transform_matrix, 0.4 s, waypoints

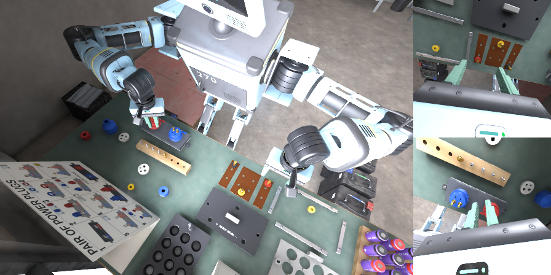R 393 -125 126, -1 0 -100, 61 -79 -1, 16. L 378 360 174, -1 -1 -100, 1 -100 1, 68. Base. Camera 686 270 754, -47 -25 -85, -51 86 3
right matrix: 0.794 0.608 -0.010 0.393 0.608 -0.794 0.000 -0.125 -0.008 -0.006 -1.000 0.126; gripper: 0.016
left matrix: 1.000 0.006 -0.006 0.378 0.006 -1.000 -0.011 0.360 -0.006 0.011 -1.000 0.174; gripper: 0.068
base: 0.000 0.000 0.000

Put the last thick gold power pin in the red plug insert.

right matrix: 0.800 0.600 -0.005 0.452 0.600 -0.800 0.003 -0.043 -0.002 -0.005 -1.000 0.116
left matrix: 1.000 0.006 -0.006 0.377 0.006 -1.000 -0.012 0.360 -0.006 0.012 -1.000 0.174
